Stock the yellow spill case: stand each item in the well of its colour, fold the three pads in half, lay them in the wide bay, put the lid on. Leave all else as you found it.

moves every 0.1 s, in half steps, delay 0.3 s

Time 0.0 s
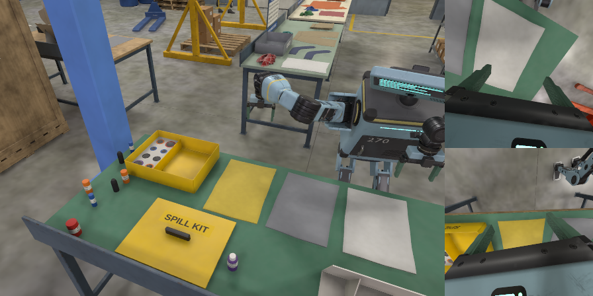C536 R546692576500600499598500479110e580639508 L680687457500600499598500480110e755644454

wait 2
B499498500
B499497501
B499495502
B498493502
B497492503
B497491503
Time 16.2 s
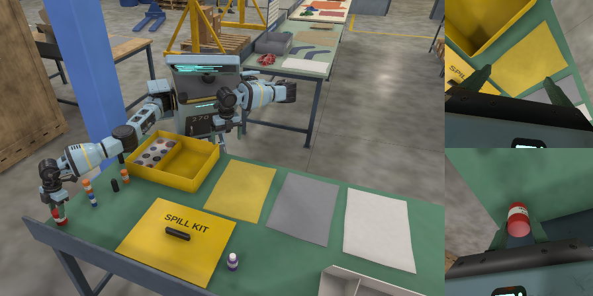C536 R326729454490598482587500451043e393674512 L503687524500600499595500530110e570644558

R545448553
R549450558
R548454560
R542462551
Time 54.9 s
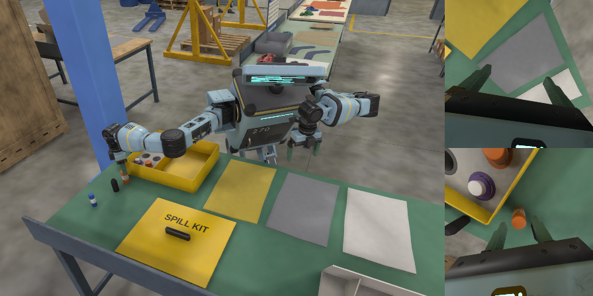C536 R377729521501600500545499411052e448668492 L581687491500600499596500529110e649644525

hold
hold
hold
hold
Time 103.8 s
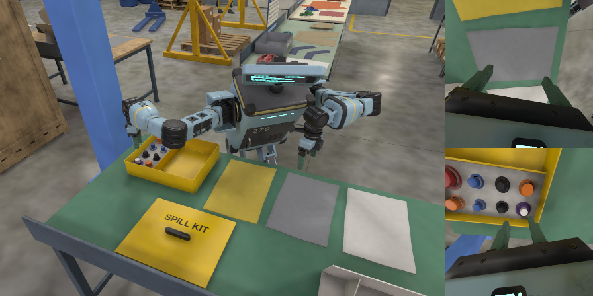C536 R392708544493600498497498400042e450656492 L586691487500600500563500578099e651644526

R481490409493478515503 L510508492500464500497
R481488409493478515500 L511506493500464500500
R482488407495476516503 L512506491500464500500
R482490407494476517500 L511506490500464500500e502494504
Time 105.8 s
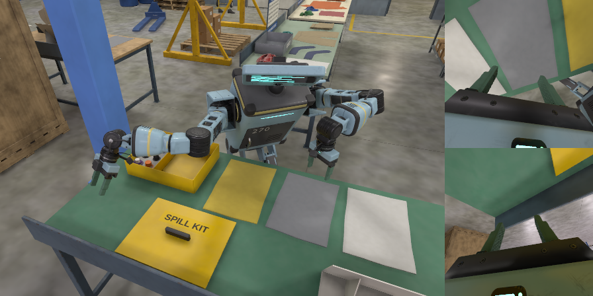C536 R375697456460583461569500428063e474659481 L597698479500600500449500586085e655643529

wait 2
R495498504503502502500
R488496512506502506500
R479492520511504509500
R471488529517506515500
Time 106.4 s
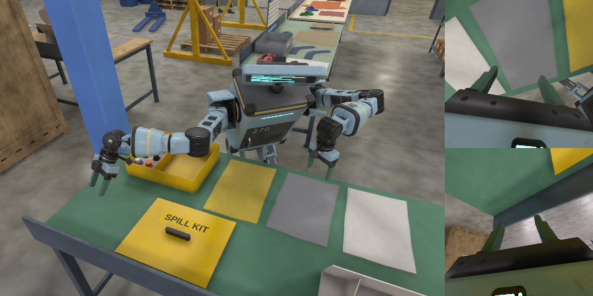C536 R375696454460582460571500429063e473659481 L597698479500600500447500585085e655643529

R464484537522508518500
R457476544524508522500e487514502
R451464550528510527500e492514502
R448452555534512532500e490520501
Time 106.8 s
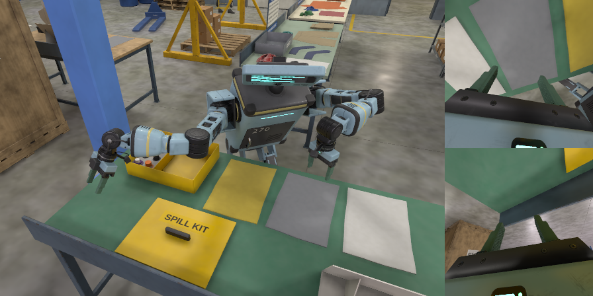C536 R371695458454582466569508428063e472661481 L597698479500600500447500585085e655643529

R447440557539512536500e485528502
R445422556543512540500e481530505
R448406555546512547500e481534505
R455390547552510550500e482532506
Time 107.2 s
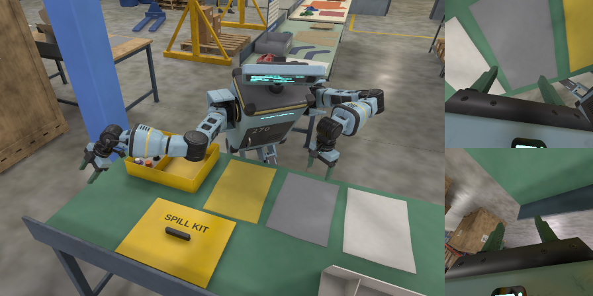C536 R362689468438577486560534428063e470664481 L597698479500600500447500585085e655643528

R465372535557508553500e481532507
R477358519564506557500e478538510
R491348504569506560500e476542513
R507342481575504562500e472542516
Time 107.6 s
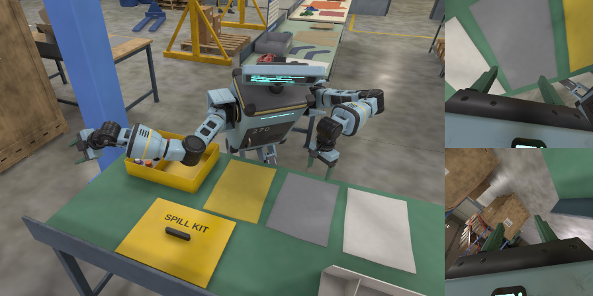C536 R350671480417554515537572441063e466671483 L597698479500600500447500585085e655643528

R524344456585504561500e470542519
R539356432596506558500e465542523
R551374412604510556500e460542527
R561398392614518555500e457542532
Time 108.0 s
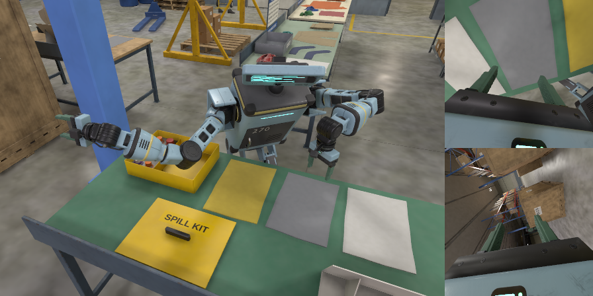C536 R346635482406495533491599491063e460678485 L597698479500600500447500585085e655643529

R563428377622528553500e453538539
R560462370628540552500e450534544
R551496370631552554500e447528549
R538528376634564560500e444522555
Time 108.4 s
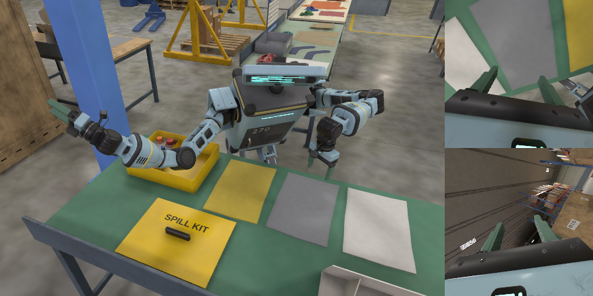C536 R357608464422438513457566561063e453686491 L597698479500600500447500585085e655643529

R519556388634572565500
R499578406632580568500
R480592429629584573500
R464596455626586578500
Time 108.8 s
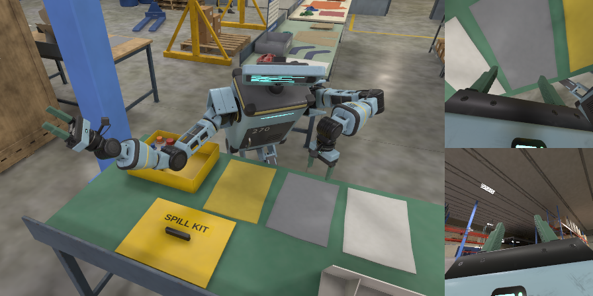C536 R368605436448423464483469593063e442692500 L597698479500600500447500585085e655643529

R449590481621586583500
R439578505615584584500
R436562524612584585500
R438544540605582585500
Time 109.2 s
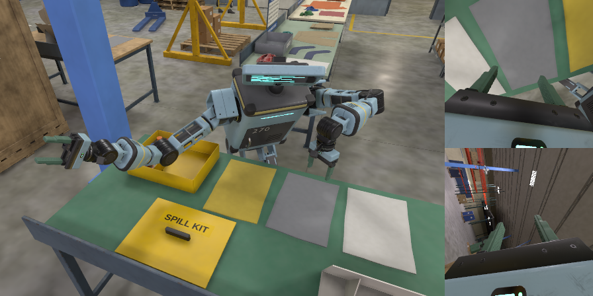C536 R366621421450445433549418530063e432692511 L597698479500600500447500585085e655643529

R445524548600580586500e470458542
R454508549593578587500e476454532
R465494549587574588500e481452528
R479488543579568585500e487458522
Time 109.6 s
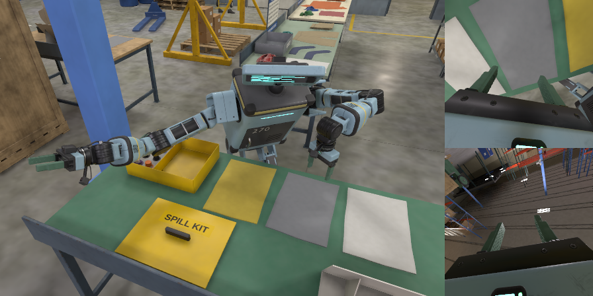C536 R351638424430468436569494428063e423686522 L597698479500600500447500585085e655643529

R492484533570560585500e491458515
R503482523563550581500
R510482515557542576500
R516486508551534573500e498468503
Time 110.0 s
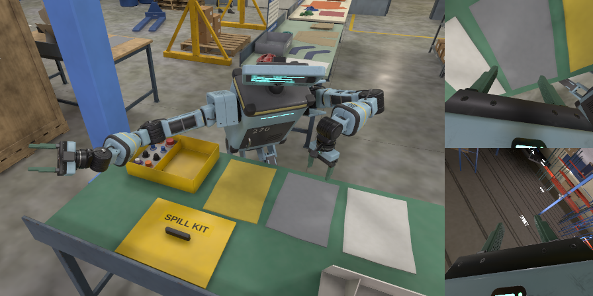C536 R344638434423457453509566425063e419677528 L597698479500600500447500585085e655643529

R521490501547528568500e500460500
R525490494544522566500e505462496
R526494492539516559500e504472498
R526496488535512554500e506478494
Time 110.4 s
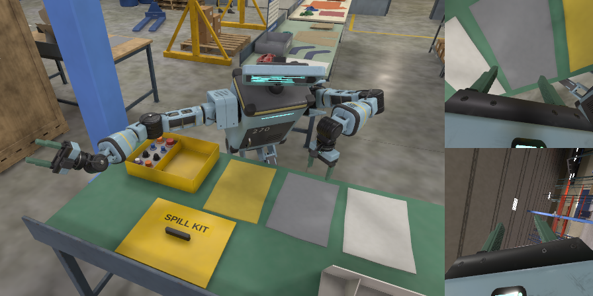C536 R345635438442434452437573475063e418669530 L597698479500600500447500585085e655643529

R525498489531508549500
R526502488530506544500
R523502488526504539500
R522502490522502532500
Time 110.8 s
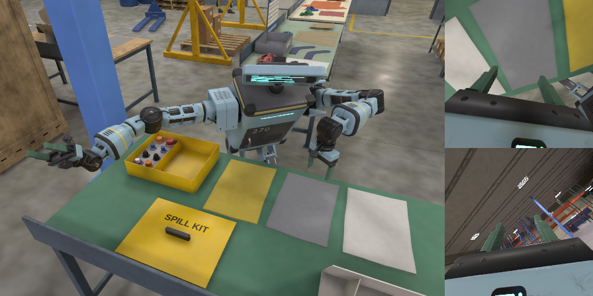C536 R351633437467429437408540504063e419662529 L597698479500600500447500585085e655643529

R518504490518502525500
R514502492514502520500
R510504495510500515500
R507500497504500509500
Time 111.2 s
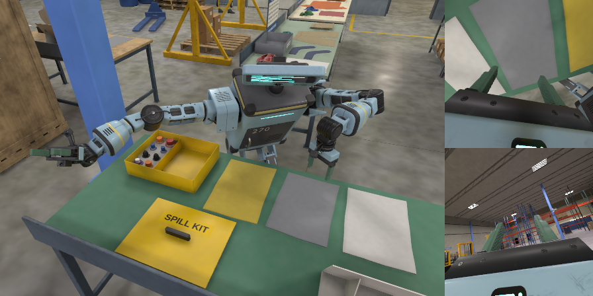C536 R356634434485436424401509512063e420658528 L597698479500600500447500585085e655643529

hold
hold
hold
hold
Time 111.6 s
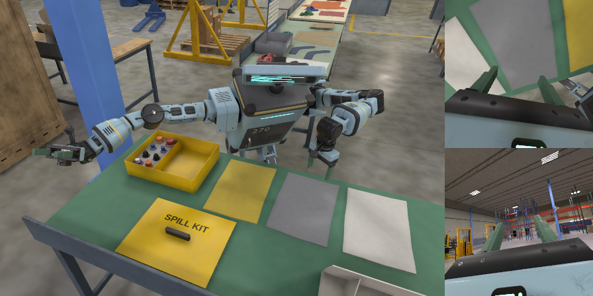C536 R358634433492440420401496513063e420657527 L597698479500600500447500585085e655643529

R499502502499500497500
R497504505497498493500
R495502509494496491500
R494504510491496488500
R493506512489496484500e498500503
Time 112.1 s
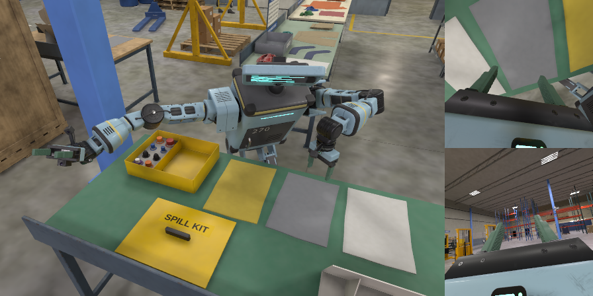C536 R358634433491440420401497513063e420657528 L597698479500600500447500585085e655643529

R492510514485496482500
R490510517484494481500
R489514519481494477500
R490516520479494473500
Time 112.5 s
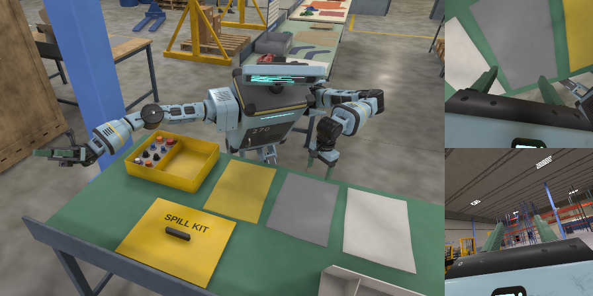C536 R357635436487435425401509509063e420658529 L597698479500600500447500585085e655643529

R489520522476492469500
R488524521473492467500
R489530519472492465500
R489534519471490464500
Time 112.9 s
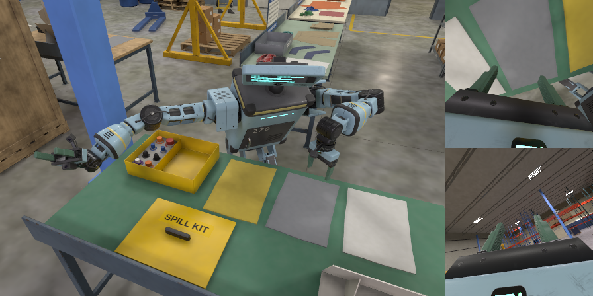C536 R354638440478428434404528502063e418660530 L597698479500600500447500585085e655643529

R491538518470490461500
R494544513468492457500
R499552509464492455500
R504558505465490453500
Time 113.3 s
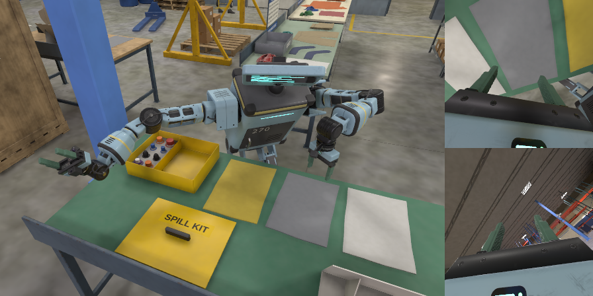C536 R352645444462424448415551487063e418664532 L597698479500600500447500585085e655643529

R510562499466490451500
R517564492465490450500
R526570483464490448500
R539572474465490446500e507528485
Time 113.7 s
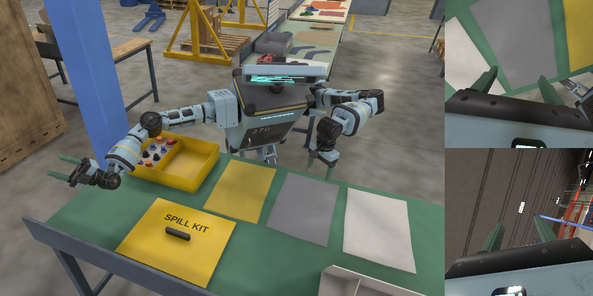C536 R352657445439430463439571466063e417669531 L597698479500600500447500585085e655643529

R552570468468490445500
R573576457464488436500
R591576446467486435500e517520468
R596560446472486441500e517512468
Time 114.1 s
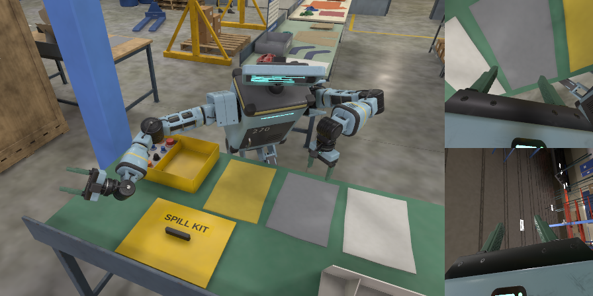C536 R358670442419448473468577445063e418676529 L597698479500600500447500585085e655643529

R605546447476486443500e519510465
R622540445480484444500e520506468
R633528447484482446500e521502466
R642516451487480448500e523496462
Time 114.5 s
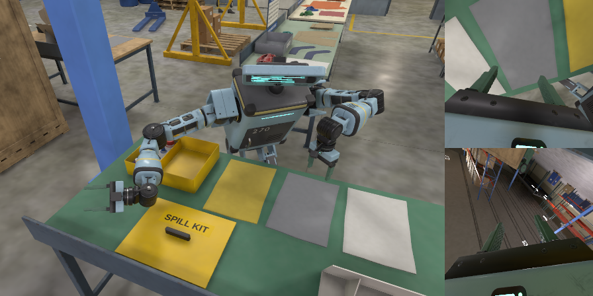C536 R378685430405484472511566426063e422680523 L597698479500600500447500585085e655643529

R652504457490478452500e525488459
R659490465493478454500e526484462
R662480476497476458500e527482463
R666474488502472462500e527474463
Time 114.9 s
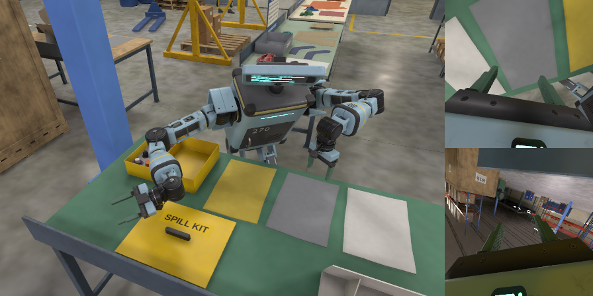C536 R404690421409514460541549423063e426681515 L597698479500600500447500585085e655643529

R674474498509468466500e531470460
R681476509516462470500e538468457
R687484520523456477500e542462458
R685500530531452484500e548466456
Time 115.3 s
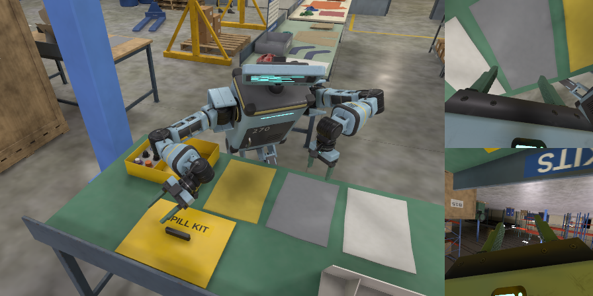C536 R445685416430542442571528435063e432676507 L597698479500600500447500585085e655643528

R676512537534450490500e552470457
R667522545538446495500e552470461
R656526555539446498500e555472463
R645532562539446501500e556476466
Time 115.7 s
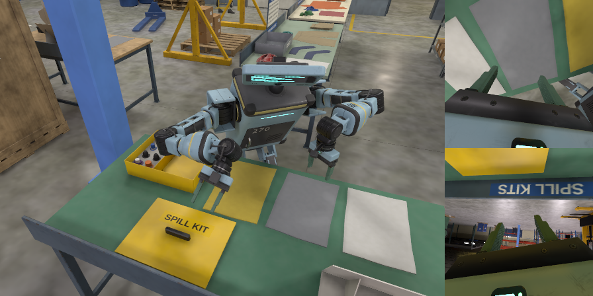C536 R480682420456560434589525463063e441669497 L597698479500600500447500585085e655643529

R634536567540446503500e554480469
R622532572537448504500e555480470
R612530577536450503500e555484475
R598528581535454505500e553486478 Le500500500
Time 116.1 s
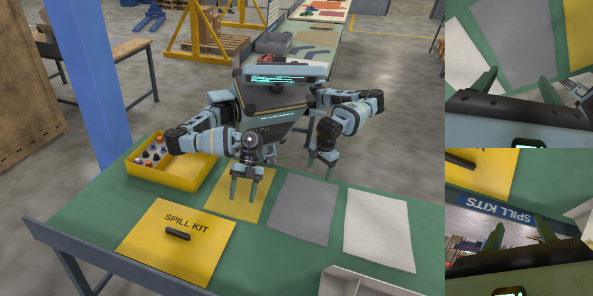C536 R514688432481578441595529508063e453663489 L597698479500600500447500585085e655643528

R587526581533458504500e551486482 Le498500499
R576524579530460504500e549488485
R566516577528462503500e545490488
R556514574526466504500e541490490
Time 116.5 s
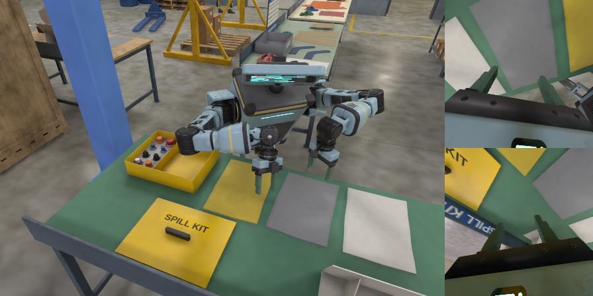C536 R540695452497593462581524553063e465659484 L597698479500600500447500585085e655642529

R546512567522470502500e535490493
R537510562521474504500e534488495
R531506556520478502500e531492495
R525506551517482503500e525492497
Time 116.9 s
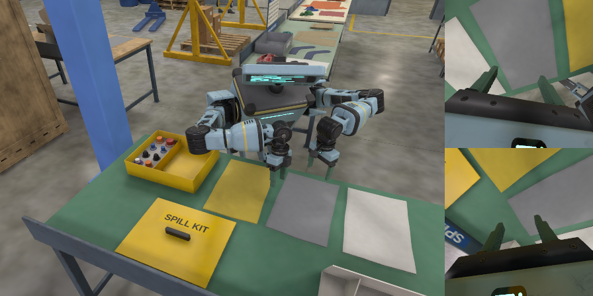C536 R553698466501598479565515574063e475656481 L597698479500600500447500585085e655642529

R521504543513484501500e523496497
R515502533511486502500e517494499
R511502525509490501500e514494499
R507500519506494501500
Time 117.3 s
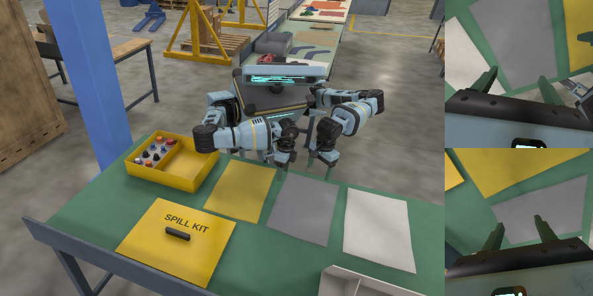C536 R560700480501600494550505587063e482654480 L597698479500600500447500585085e655643528

hold
R501502503
hold
hold
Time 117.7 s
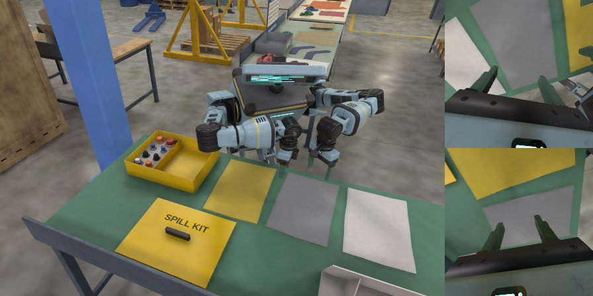C536 R562700485500600500543500590063e485652480 L597698479500600500447500585085e655642529

R502502501 L500502500500496500500
R502504501 L501504498500490500500
R502506501 L504506498500484500500
R504508500 L505508496500480500497
R504510500 L508512495500474500500
R504510500 L509514494500468500500
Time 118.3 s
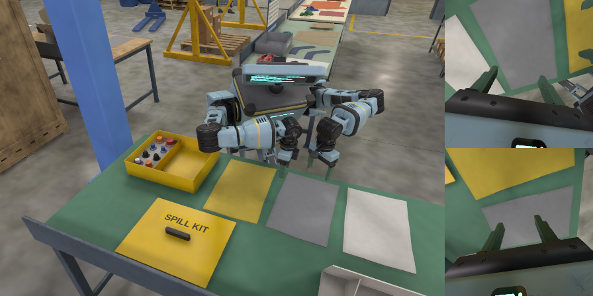C536 R562701485500600500544500590063e485653480 L597698479500600500444500583085e655643529

R505512503 L509514494500466500500
R507514504 L509514494500466500500e497494501
R508514502 L509516494499464497500
R508516502 L506514494498464499497
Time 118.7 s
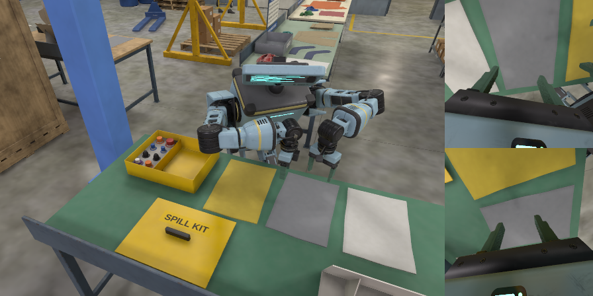C536 R563703486500600500543500590063e486654479 L599701478500600500429500571082e656643529

R510518503 L507516492500464500500
R510520503 L509516494500464500500
R511522502 L509516494500464500500
R511524502 L509514494500464500500
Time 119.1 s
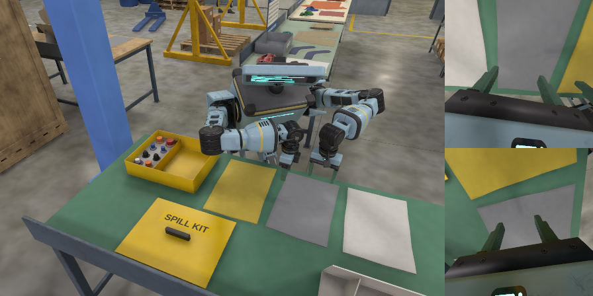C536 R565706486500600500544500590063e488656479 L600704477500600500413500549080e656643529

R511526502 L509516494500464500500
R513528501 L509516494500464500497
R513528501 L509514494500464500500
R513530501e513508498 L506514494500464500500
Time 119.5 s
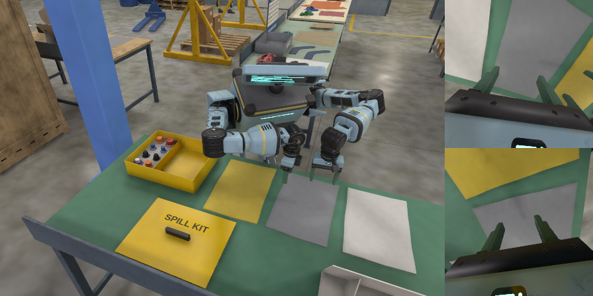C536 R567711487500600500544500590063e490658478 L602707475500600500403500524079e656644529

R513530498 L505514496500464500500
R513528498 L505514496500464500500
R512528500 L508514495500464500500
R512528500 L506514494500464500497
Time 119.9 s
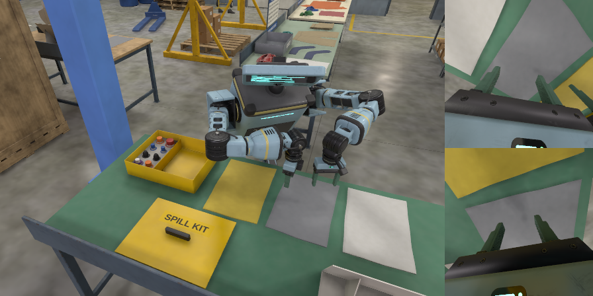C536 R569716487500600500544500590063e493661478 L604710474500600500400500500076e656644528

R511526497 L505514496498464499500
R511524497 L504514498498464499500e496494500
R508522498 L504512498500464500500e496494500
R508520498 L505512496500464500500
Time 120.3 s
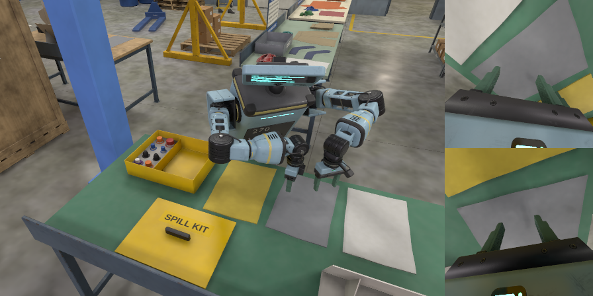C536 R573723487500600500544500590063e496664477 L605713473500600500405500469073e656645528

R507518497 L505516496500464500500
R507518497 L505522496500464500495
R507516497 L506534494500464500500
R505514499 L509546494500466500500
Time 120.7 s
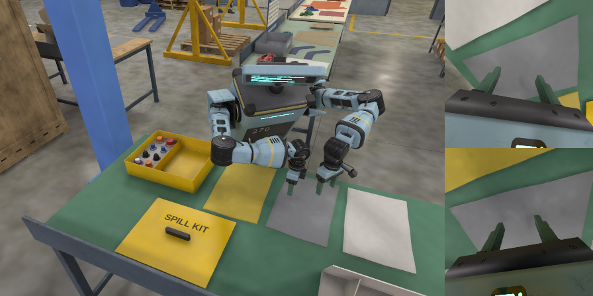C536 R575728486500600500544500590063e498667477 L606716472500600500417500444073e655644528

R505512499 L506550494500466500500
R505512499 L502546497500468500497
R504510498 L501538498500472500500
R501508498 L500532500500478500500
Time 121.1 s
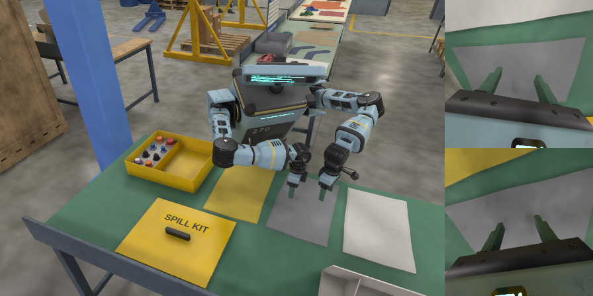C536 R576732486500600500544500590063e499669477 L608724471500600500435500424068e655647527

R503506499 L499522502500484500500
L500512500500490500500
R500502500500498500500 L500506500
R500500500 L500502500500498500500
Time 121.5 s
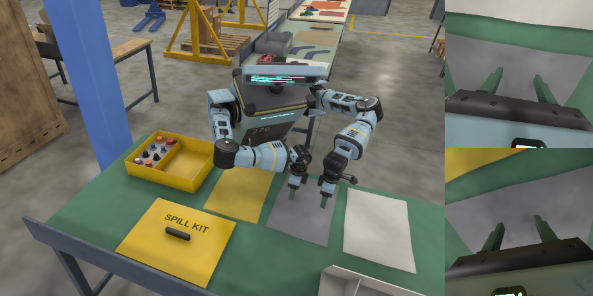C536 R577734485500600500544500590063e500670477 L608732470500600500452500412065e654651525

hold
hold
R497510501 L497510501
R495522501 L493524503
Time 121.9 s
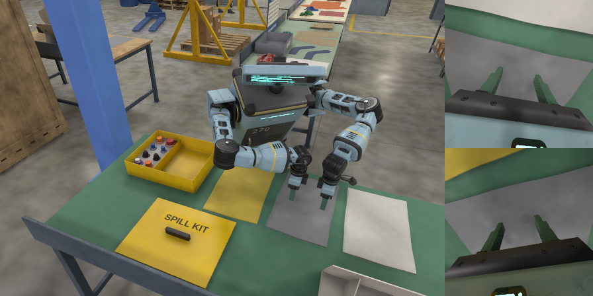C536 R577734485500600500543500590063e500671477 L608734470500600500457500410065e654652525

R492534502 L492536505
R492536502e496514500 L492536505
R493530503e496510500 L493530503e491508495
R497520501e497508501 L496522502
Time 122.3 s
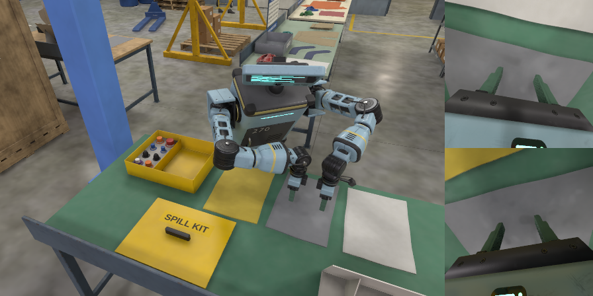C536 R577737485500600500543500590063e500672477 L607737471500600500457500410065e653653524

R500514500e497510501 L498514499
R500514500e500506500 L500514500
R500514500 L500514500
R500510500 L500512500
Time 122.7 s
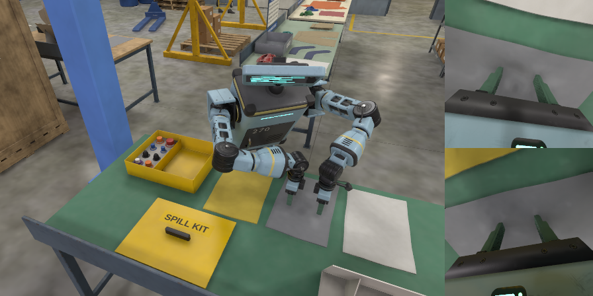C536 R575743486500600500543500590063e499675477 L606743471500600500457500410065e652655523

R500510500 L500508500500500500497
hold
hold
hold
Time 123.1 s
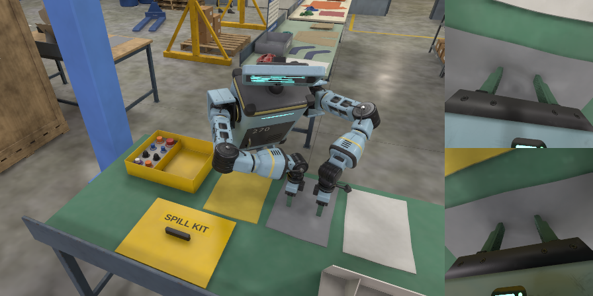C536 R575745486500600500543500590063e500676477 L606745471500600500457500410065e651657522

hold
R500508500500500500496 L500506500500500500496
hold
hold
hold
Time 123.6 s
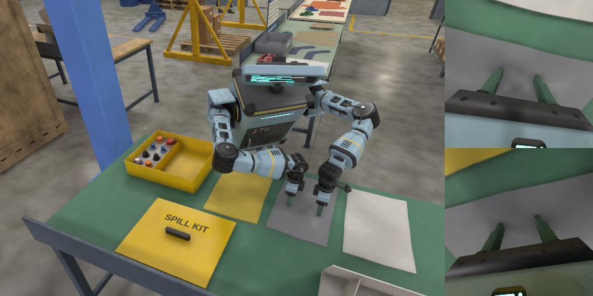C536 R575745486500600500543500590063e500676477 L606745471500600500457500410060e651657522

R500506500502500501493 L500506500500500500493
hold
hold
hold
R500508500500500500493 L500506500502500501493
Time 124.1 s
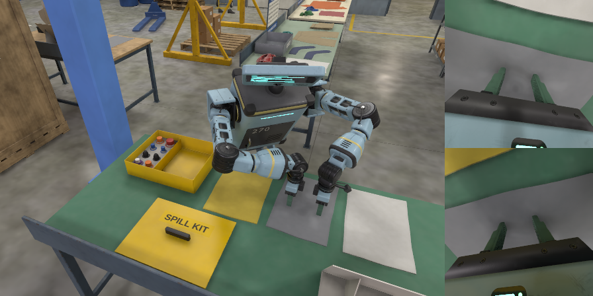C536 R575745486500600500543500590055e500676477 L606745471501600500457500410055e651657522

hold
hold
hold
R500506500501500498493 L500506500500500500494
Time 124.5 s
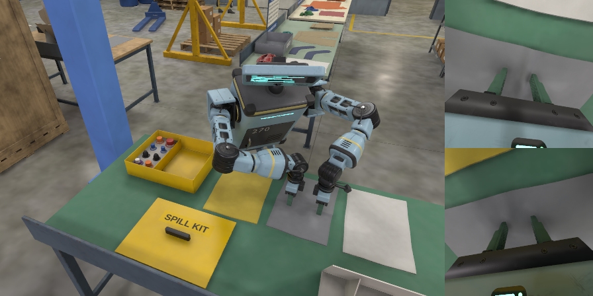C536 R575745486500600500543500590049e500676477 L606745471500600500457500410048e651657522

hold
hold
hold
R498508499502500501494 L502506501500500500493
hold
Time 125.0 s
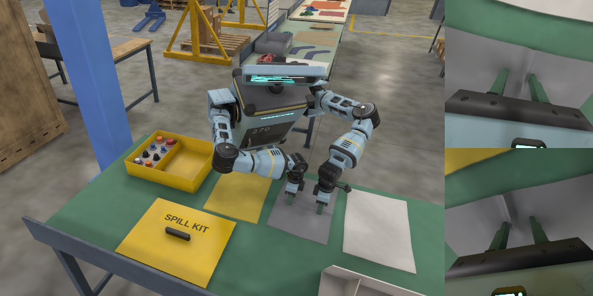C536 R575745486501600500543500590043e499676477 L606745471500600500457500410043e651657522

hold
hold
R499508502500500500493 L500506500502500501494
hold
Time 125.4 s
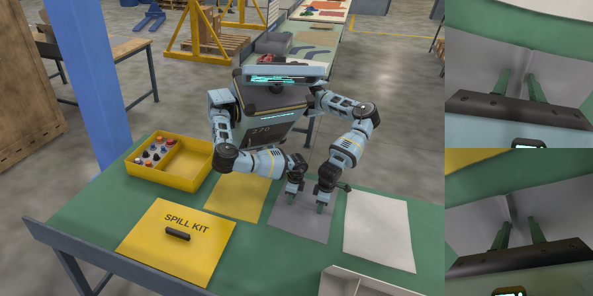C536 R575745486501600500543500590038e499676477 L606745471500600499457500410037e652657522

hold
hold
R499508502502500501493 L500506500500500500493
hold
hold
